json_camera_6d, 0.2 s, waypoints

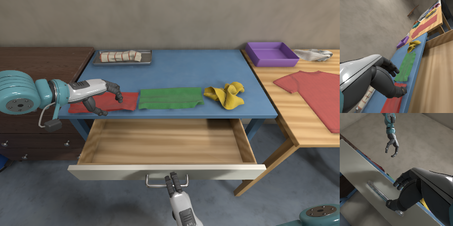R 5 236 507, -24 -15 96, -20 -96 -20, 44, tips 15 17 124, 21 76 125, 4 76 125. L -185 -23 504, 24 44 87, -66 72 -18, 44, tips 15 -17 124, 21 -76 125, 4 -77 125. Base. Head 0 49. Camera 1269, 0 -66 -75
{"right": {"position": [0.005, 0.236, 0.507], "rotation": [-0.952, 0.234, -0.200, -0.195, -0.961, -0.195], "gripper": 0.044, "thumb": [0.015, 0.017, 0.124], "index": [0.021, 0.076, 0.125], "middle": [0.004, 0.076, 0.125]}, "left": {"position": [-0.185, -0.023, 0.504], "rotation": [0.709, 0.531, -0.465, -0.664, 0.725, -0.185], "gripper": 0.044, "thumb": [0.015, -0.017, 0.124], "index": [0.021, -0.076, 0.125], "middle": [0.004, -0.077, 0.125]}, "base": [0.000, 0.000, 0.000], "head": [0.002, 0.850]}

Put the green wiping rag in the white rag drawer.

{"right": {"position": [0.018, 0.222, 0.493], "rotation": [-0.903, 0.327, -0.279, -0.294, -0.943, -0.153], "gripper": 0.044, "thumb": [0.015, 0.017, 0.124], "index": [0.021, 0.076, 0.125], "middle": [0.004, 0.077, 0.125]}, "left": {"position": [-0.183, -0.026, 0.506], "rotation": [0.709, 0.531, -0.465, -0.664, 0.725, -0.185], "gripper": 0.044, "thumb": [0.015, -0.017, 0.124], "index": [0.021, -0.077, 0.125], "middle": [0.004, -0.077, 0.125]}, "base": [0.000, 0.000, 0.000], "head": [0.002, 0.850]}
